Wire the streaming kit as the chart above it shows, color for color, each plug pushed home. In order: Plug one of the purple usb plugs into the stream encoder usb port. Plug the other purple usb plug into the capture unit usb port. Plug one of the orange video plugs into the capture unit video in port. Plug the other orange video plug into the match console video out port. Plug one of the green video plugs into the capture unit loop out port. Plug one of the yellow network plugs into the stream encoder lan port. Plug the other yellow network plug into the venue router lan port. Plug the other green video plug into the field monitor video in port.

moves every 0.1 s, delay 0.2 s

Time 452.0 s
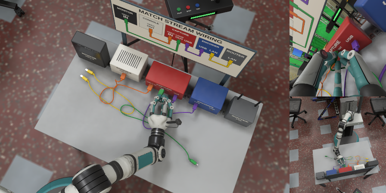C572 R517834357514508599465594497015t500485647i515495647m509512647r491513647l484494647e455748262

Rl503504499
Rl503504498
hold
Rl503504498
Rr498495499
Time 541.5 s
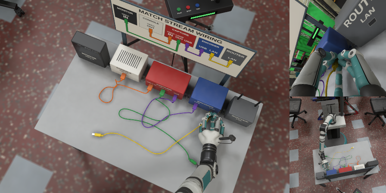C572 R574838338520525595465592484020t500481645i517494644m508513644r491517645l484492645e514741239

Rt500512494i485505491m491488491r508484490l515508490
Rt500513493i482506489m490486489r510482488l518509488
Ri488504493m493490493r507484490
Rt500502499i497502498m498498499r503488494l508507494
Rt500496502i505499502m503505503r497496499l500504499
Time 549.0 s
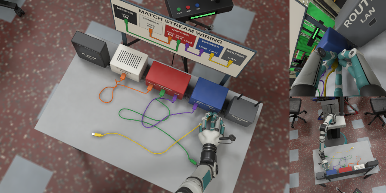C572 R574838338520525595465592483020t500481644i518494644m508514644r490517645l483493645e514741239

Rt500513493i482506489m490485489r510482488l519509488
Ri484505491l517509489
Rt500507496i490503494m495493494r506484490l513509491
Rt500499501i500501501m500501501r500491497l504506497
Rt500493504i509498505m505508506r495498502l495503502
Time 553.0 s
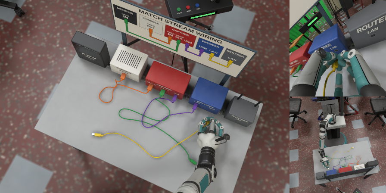C572 R570833330523538590505592460013t500485643i513495642m506509641r493517644l487492644e509728234

R493498490485491479500t500503499i496501498m498497498r502492497l505505497
R494499491486490479500t500507496i490503494m494492494r505488493l511506493
R495502492486489479500i491503495m495492495
R495503493486488479500t500504498m497496497r503490495l508506495
R495504494487487480500t500498501i502500502m503502502r498495499l501505499
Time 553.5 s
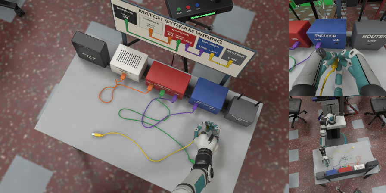C572 R567834325526551582547568443011t500486642i511496640m505508640r494516643l488492643e504721232

R495506494487487480500t500494503i508498504m506507504r495499501l495503502
R495509495487487481500r495499501l496503502
R495511496489488483500t500499501i502500501m502502501r498496499l500504499
R497512497492492488500t500505498i494502497m496495497r504490495l508506495
R498511498495496493500t500507497i491503496m494492496r506489494l510506494
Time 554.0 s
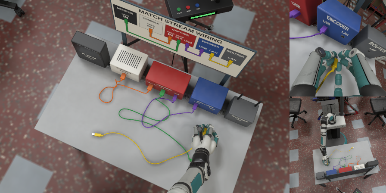C572 R565838322527560575578532446021t500481645i517494644m510513644r490517645l484492645e502720233

R499508499497498497500i493502496
R499506499497499500500m498497498
R500504499497500501500t500498501i503500501m502502501r498495499l501504499
R500502500496500501500t500496502i506499503m504505503r497498500l498503501
R501499502496500502500t500495502i507499504m505506504r497499501l496502502
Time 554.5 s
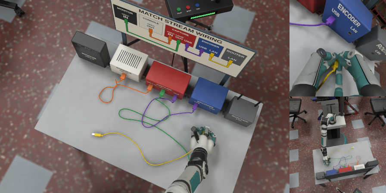C572 R564843322527564572582524448011t500486643i511496641m506508641r494516644l488492643e502722234

R502497503496500502500t500493503i508498504m506508504r495502502l492501503
R501496502t500493502i508498503m506508503r493503502l491500502
Ri506498502m504506502l492501502
R500497500t500494500i507498501m504506501r492505501l490500501
Rr496503501l494500501
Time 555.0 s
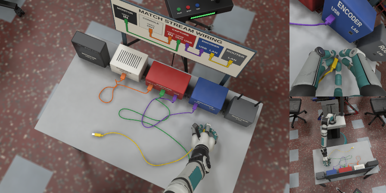C572 R565843323526568568581523447030t500477646i521493646m513518646r487519646l479492646e502721235

R500498500t500497500r498502500l497499500
hold
hold
hold
hold
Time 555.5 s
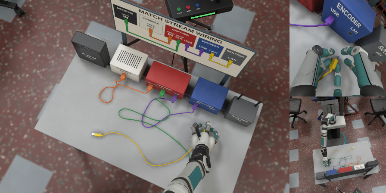C572 R565842323526568568581523447039t500473646i526492646m516522646r484522646l474491647e502721235

hold
R501498499t500498500i501499500m501501500r499501500l499500500
R503497498
R504496498
R504496497i501500500
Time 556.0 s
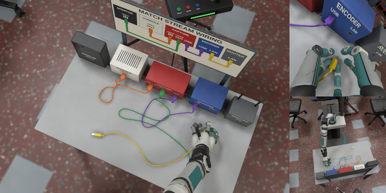C572 R566842323526568568581523447041t500471646i527491646m516523646r483523647l473491647e502721234

R503495497
R502494497
R500492496
R498490495
R495488493
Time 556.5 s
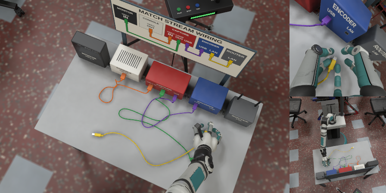C572 R567839322526568568581523447042t500471646i527491647m517523646r483523647l473491647e502720233

R493488493
R495492495
hold
R499500499
hold
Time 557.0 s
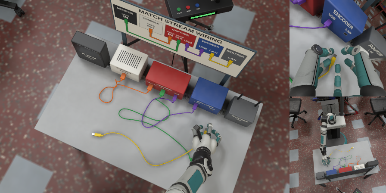C572 R565835319526568568581523447042t500471646i528491647m517523646r483523647l473491647e499716230

hold
R501505498499497500500t500501500
R502510498498494501500t500502499i496501498m498497498r503497498l504501498
R502511500t500501500i499500500m500500501r501500500l501500500
R501507502m500501500l499500500
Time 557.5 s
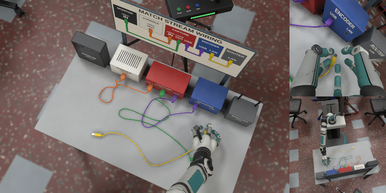C572 R565838319523569568584522450041t500471646i527491646m516523646r483523646l473491646e501718231

R500506502m501501501r499501501l498499501
R500507501
R500506500i501500500
R500504499t500501500i499501500m499499500r501499500l501500500
R499502498t500500501
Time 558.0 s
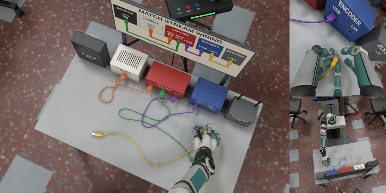C572 R566842320522570568584523451041t500472646i527491646m517523647r484523647l473491647e503721233

R499501497t500503499i494502498m496495498r503495498l506502498
R499501497t500501500i499500500m499499500r500499500l501501500
Rt500504500i497501500m498497500r502497500l503501500
R499500498t500501500i499500500m499499500r501499500l501501500
Rt500504498i494502497m496495497r503495497l506502497
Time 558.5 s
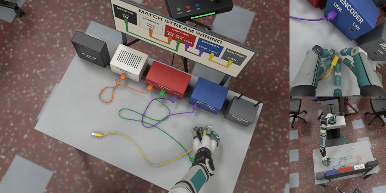C572 R566843320522570568584522451035t500474646i524492646m515520646r485521646l476492646e503721233

Rt500505497i492502496m495493496r504493496l508503496
Rt500505497i492503496m495493496r505492496l509503496
hold
Rt500503499i496501498m498497498r503493497l506504497
Rm499498499
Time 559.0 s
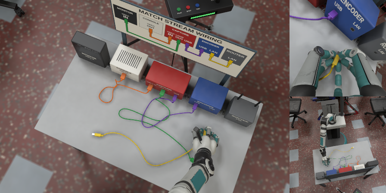C572 R565843319522570568584522451020t500480643i515495642m509513642r491517644l483491644e503721233

Ri498500500
Rr500494498l503505498
hold
hold
hold
hold
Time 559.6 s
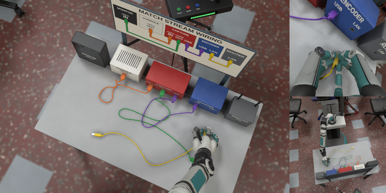C572 R565843319522570568584522451017t500482643i513496642m508511641r493516643l484491643e503721233

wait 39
R500495499
R500488499
R500479499
R499471499
R499474500
R500486500
hold
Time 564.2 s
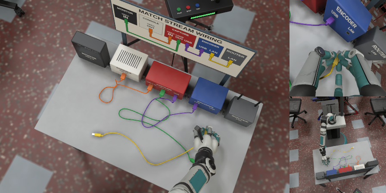C572 R565834319522570569584522451017t500482643i513496642m508511641r493516643l484491643e500715229

R500499499
hold
hold
hold
hold
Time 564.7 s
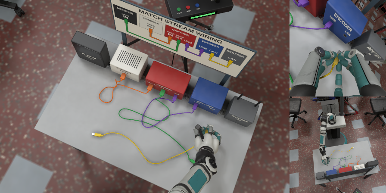C572 R565832319522570568584522451017t500482643i513496642m508511641r493516643l484491643e499715229

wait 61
R499501508501502499500
R499504517502505499500
R500506524503507500500
R502506525503507500500
R503504523502505499500
R505503519501503499500
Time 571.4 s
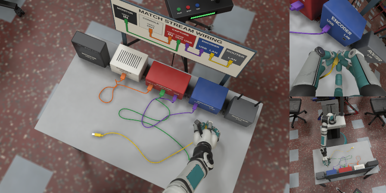C572 R566835327527568569580524445017t500482643i513496642m508511641r493516643l484491643e499719235

R505501514
R505500510
R503499505
R501499501
hold
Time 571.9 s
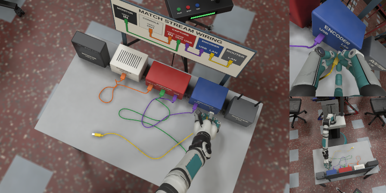C572 R568836336530566568578524442017t500482643i513496642m508511641r493516643l484491643e500724239

hold
hold
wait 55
R500499500
R501499502
R501498503
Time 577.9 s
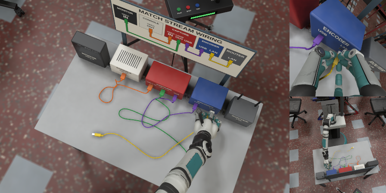C572 R569836336530566568578524443017t500482643i513496642m508511641r493516643l484491643e500724239

R501498503
R501499503
R502499503
R501499503
R501499502
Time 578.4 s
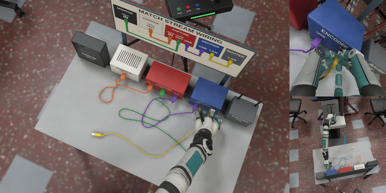C572 R570836338530566568578524443017t500482643i513496642m508511641r493516643l484491643e500725240

R501499502501499500500
R501499502
R501499501
hold
hold
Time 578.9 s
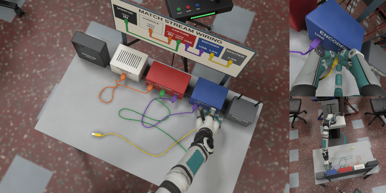C572 R570836339529566569579524443017t500482643i513496642m508511641r493516643l484491643e501726240

hold
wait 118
R500499501t500502500i498501499m498498499r501492497l506506497
R500499501502501499500t500506497i492503495m495493495r505487493l512508493
R499499501502500497500t500507497i491503494m495493495r505487492l512508492
R499499501502500496500t500505497
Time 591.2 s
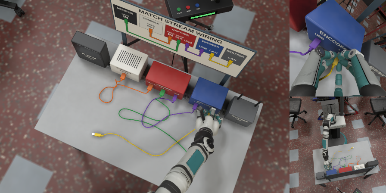C572 R570836339530566569579524443013t500484642i511496641m506509640r494516643l485491643e501726240

R499499501503500500500t500500499i498501498m498497498r502490495l507508495
R500499500504500504500t500501500i498501499m498497499r502490496l507508496
R500498501504500501500t500505498i493503496m495493496r505486493l512510493
R500498501502500496500
Rm495492495r505485492l513510492
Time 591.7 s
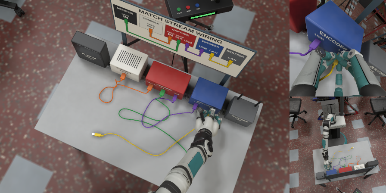C572 R570836340530562572579527444010t500487641i509496639m506508640r495515642l487490642e501726240

R500499501501500500500t500505498i493503496r505485492
Rm494492495
Rt500506498i492503496
Rt500506497m494491494r505485491l514511491
Ri491504495m494491494r506484491
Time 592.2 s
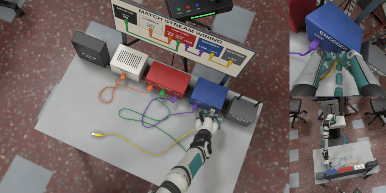C572 R570836340532561573579525444009t500488642i507497640m506508641r495514643l487490643e501726240

R499498502501499500500r507485491l515509491
R498498501506499497500t500503499i496502498m497495498r504489495l510507495
R498499501511500494500t500496502i506499503m503503502r498497500l500504500
R499499500514501493500t500490504i514496506m507509505r493504503l492501503
R500497499515501492500t500492504i512497505
R499497496515500493500t500491503i511497504m506509504r491505503l489501503
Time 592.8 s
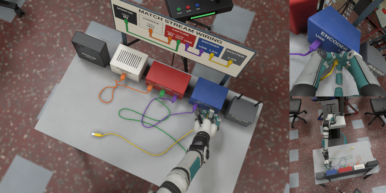C572 R570836340535549580581527448016t500484644i512496643m508511643r494517645l485490645e502728241

R498496494514500493500t500497501i504499502m503504502r493502502l493503502
R498496493512500494500t500495500i505498501m503504501r491503501l493501501
R497496493510500496500i504498500m503503500r496502500l497500500
R497497492508500497500t500497500m502503500r499501499l498499499
R496500491506500497500t500502500i499500500m499499500r503498499l503501499
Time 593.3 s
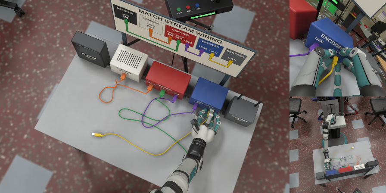C572 R569833338539526588584530454036t500475647i523492647m515520647r483522647l474492647e505732242

R495504490t500503499i495502498m497496498r504496498l505501498
R495507490t500507497i489504496m493491496r507492496l511503496
R497508492t500502500i498501500m499498500r501499500l501500500
R498507495t500503501i499500501m499499501r501498501l502501501
R499504498t500498502i503499502m502502502r498502502l497499502
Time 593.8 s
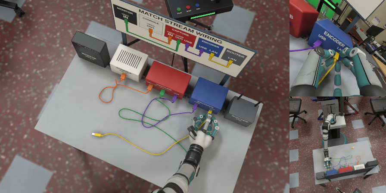C572 R567836334540520589584530455024t500479645i518494645m511515645r488517644l481494644e507734242

Rt500505498i492503497m495494497r505494497l507503497
Rt500501500i500500501m500500501r500500501l500500501
R500499499t500502499i498501499m499499499r501499499l501501499
Rt500506497i493502496m495493496r505493496l508503496
Rt500499500i500500501m500500501r500500501l499500500
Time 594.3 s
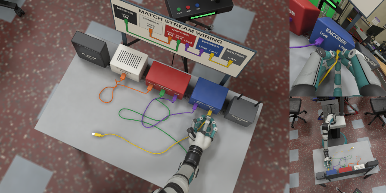C572 R567837333540521589584530455022t500481646i517494646m511515646r488516646l482494646e507735242

Rt500504498i494502497m496495497r504495497l506502497
R500500499t500496503i506498503m504505503r497504503l495498504
Rl496499503
R500499499
hold
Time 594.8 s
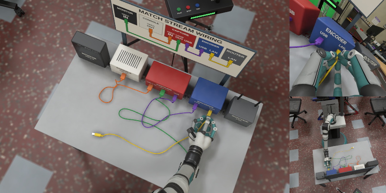C572 R567837333540521589584530455020t500481646i516495645m510514645r490514645l483495646e507735242

hold
R500501499501500500500t500503500i498501500m499498500r501498500l502501500
R500502500502500499500t500506498i493502497m496494497r504494497l507502497
R500502500503500499500t500502500i499500500m499499500r501499500l501500500
R500501500t500503500i498501500m498498500r502498500l503501500
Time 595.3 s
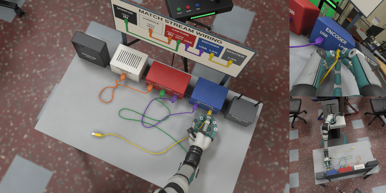C572 R567838333540519590585530456019t500483647i517495646m510514646r490514646l483495646e508736243

R500501500502500499500t500504500i498501501m499498501r501499501l502501501
R500500500502500499500t500505500i497501501m498497501r502497501l504501501
R500499501502500499500t500505500i496501500m497497500r502497500l504501500
R501499501502500499500t500504500i496501500m497496500r503496500l505501500
R501499501t500505500i495502500m497496500r503496500l506502500
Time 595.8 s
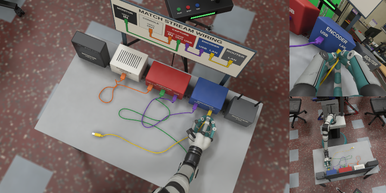C572 R567839334540515590585530457010t500488647i513496647m508511647r492511647l487496647e508739244

R501499501501500500500t500505500i495502500m497496500r503496500
R501499502t500500499i494502499m496494501r504495499l501501499
R502499504t500500499i491502501m495493501r501499499
R503499506i491502500m494492499
R503499508i489504498m495493498
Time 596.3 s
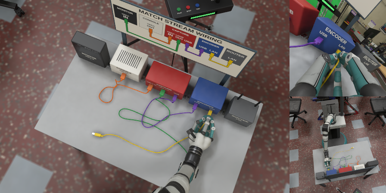C572 R568839334541514590585531457004t500489648i511496650m505507650r494509648l489496648e509740244

R502500510t500508496i484506491m493490493r507491494l512504494
R502500511t500518489i471511479m485478482r516480484l525508483
R502500511t500526481i460514464m478468467r523471471l536512470
R502500510t500527480i458515461m477467465r524471468l537512467
Ri459514462r524472469l537512468
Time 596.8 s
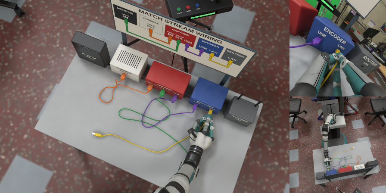C572 R569838335541514590585531457001t500490647i508496651m502505649r492506647l489497648e509740244

Ri459514463
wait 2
R500500507
R499500504
R498500501
R497500499499499500500t500526481i460514465m478467466r523472470l536511469
R497499498497499501500t500519487i469511475m483475476r519479479l528509478
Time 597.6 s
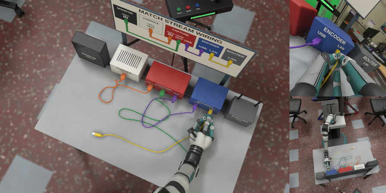C572 R569838335541513590585531457000t500491647i508497650m502505649r492506647l489497648e509740244

R497499498495499502500t500509495i486505489m494490490r510491492l514504491
R497498497493499503500t500497499i503500495m505504496r501504499l500500498
R496496497492499503500t500499500i501500496m503502497r502502500l501500499
R496493495492499504500t500496500i503499497m506505497r499505500l498499499
R497489495491500504500t500498500m503503499r499503500
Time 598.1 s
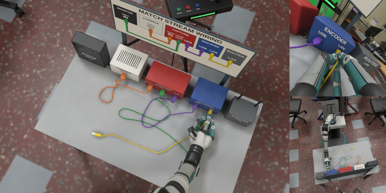C572 R568838335540521589584530455004t500489646i509497647m505508647r493508646l489496647e507735243

R498484495489500505500t500496500i505498500m504504501r497505500l496499500
R497479496488500506500t500498500i502499500m501501501r498502500l498500500
R495472494486500506500t500496500i504498500m503503501r497503500l496499500
R493466492485500506500t500498500i502499500m501502500r499501500l499499499
R491465492487500506500t500495500i505499500m503504500r497503500l496498499
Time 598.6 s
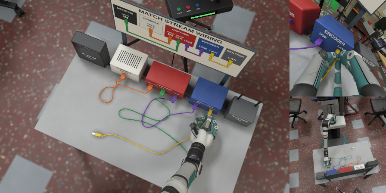C572 R566830332537543582581528449015t500485646i514495646m509512646r491513646l484495647e500721236

R489469493489500506500t500493500i507498500m504506500r496505500l493498500
R490474494490500505500t500490500i510497500m506508500r494508500l491497500
R495484495494500502500t500492500m505507500r495507500l492497500
R499494498
hold
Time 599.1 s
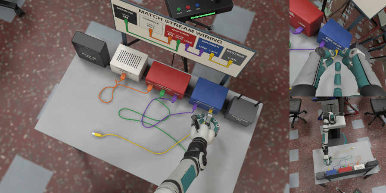C572 R562816329533561573579524444032t500475646i523493646m514519646r486519646l477493646e490709228

hold
R487491494500495499500t500499500i502499500m501502500r499501500
R473483489499489497500
R457482488498483497500
R446488489497478497500
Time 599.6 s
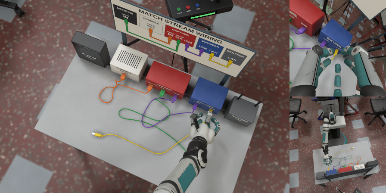C572 R558814327530561574582523448040t500472646i527491646m517523646r484523646l473491646e487705225

R440494491497476498500
R437497492497476498500
R437500493496475498500
R437502494496475498500
R437505494496475499500
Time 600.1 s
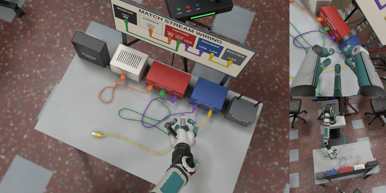C572 R528809323503564577597516482041t500471646i528491646m517524646r483523646l473491646e478698218

R437506495497474500500
R438508495497473500500
R438509495497473499500
R438511496497473500500
R439513496497473500500
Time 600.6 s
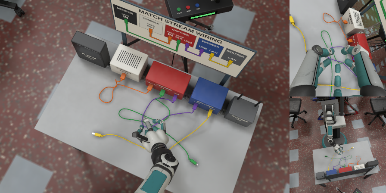C572 R495813320472569567595513527042t500471646i528491646m517524646r483523646l473491646e472697219

R440516497497472500500
R440517497498472501500
R442521497498472501500
R445524497497473501500
R455525498497478502500
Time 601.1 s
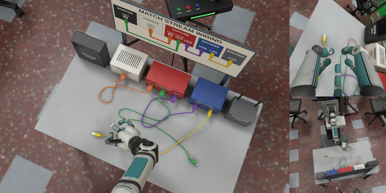C572 R462821318444572542571515569042t500471646i528491646m517524646r483523646l473491646e469702230

R466524499497484502500
R479520499498490502500
R488516499498495501500
R496509499
R499503499
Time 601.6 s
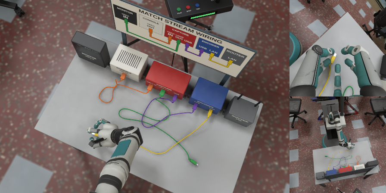C572 R442834317433572518546521586042t500471646i528491646m517524646r483523646l473491646e467710243

hold
hold
R499505503500500499500
R498510506
R497512505
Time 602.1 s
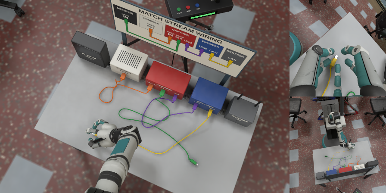C572 R441836317433572518546521586042t500471646i528491646m517524646r483523646l473491646e467712245

R498510501
R499507498500500500500
R500504497
R500501497
R500499497
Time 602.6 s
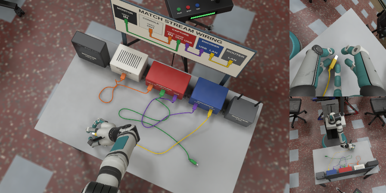C572 R440842319434573517546521586042t500471646i528491646m517524646r483523646l473491646e467715248

R500497496
R499495495
R499495495
R499495495
R500495494
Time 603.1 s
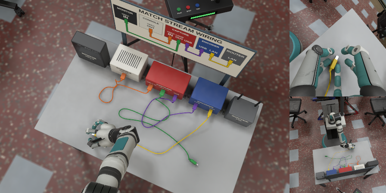C572 R440841317434573517546521586042t500471646i528491646m517524646r483523646l473491646e467713247

R500496493
R500497493
R501496494
R506491495501500502500
R510487495501500505500
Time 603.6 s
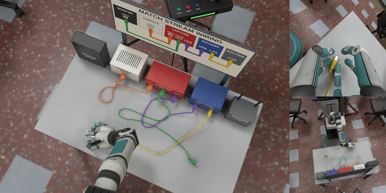C572 R439839315434573517546521586042t500471646i528491646m517524646r483523646l473491646e466711245

R509490496
hold
hold
hold
R495504495500494500500
